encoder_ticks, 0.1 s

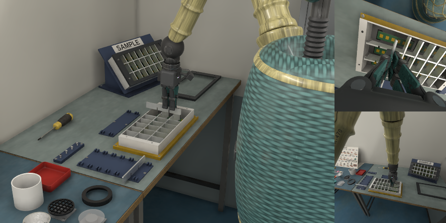R joints 160 29 -30 127 -32 -22 4, 477 -540 91, 3 0 -100, 22 98 1, 3. Torso joints 593. Base. Camera 185 1009 790, 17 -89 -42, -98 -20 2
3868,2377,1707,3494,1682,1792,2089,3,593,0,0,2048

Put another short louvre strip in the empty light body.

3871,2368,1690,3520,1674,1833,2090,0,593,0,0,2048
